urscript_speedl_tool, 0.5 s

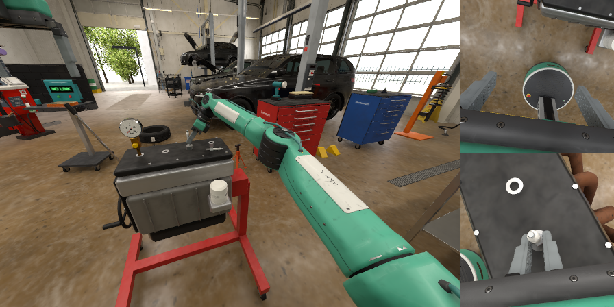R -194 290 680, -57 82 -3, -5 0 100, 16. L -401 0 363, 0 100 0, 95 0 32, 110. Camera 336, 0 47 88, 100 0 0

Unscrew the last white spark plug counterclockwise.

speedl(in_tool([0.002, 0.000, -0.003, -0.11, 0.00, 0.17]), a=5) # right
rq_move(170) # right
speedl(in_tool([0.001, 0.000, 0.000, 0.00, 0.00, 0.00]), a=5) # left
rq_move(0) # left
